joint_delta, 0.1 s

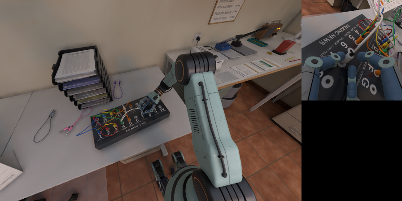R joints 10 41 93 52 86 -65, 418 115 823, -33 84 -42, 92 39 5, 25, tips 0 -23 147, 18 10 147, -15 10 146. Torso joints 150. Base. Camera 53 184 1394, 58 -21 -79, -34 -94 0

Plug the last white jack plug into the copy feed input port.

R491475516483462516501t500503500i500500500m496502501 B500500500
